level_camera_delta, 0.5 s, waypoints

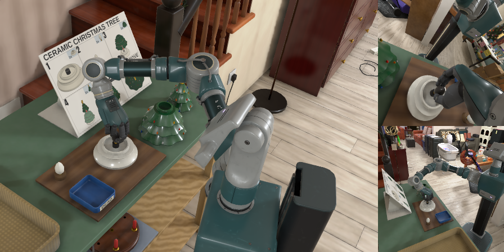R -116 982 1065, -1 100 1, 63 1 -77, 19, tips 15 26 124, 23 58 124, 6 61 125, -10 43 56, -22 42 51. Camera 1075, 7 65 76, 99 -11 0

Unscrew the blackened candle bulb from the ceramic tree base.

R499502497500501500486t500501500i500500500m500500500r500499500l501499500
